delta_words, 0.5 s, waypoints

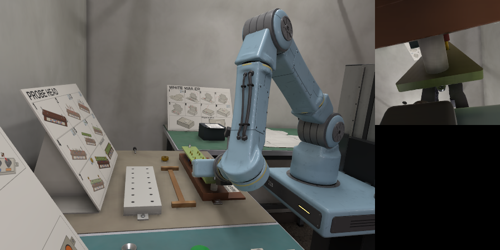R 88 239 680, -23 37 90, -97 0 -24, 12. Base. Camera 306, 1 17 98, 100 -7 0

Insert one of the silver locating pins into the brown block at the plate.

R down 2 tipaway 0 open 15 B500500500
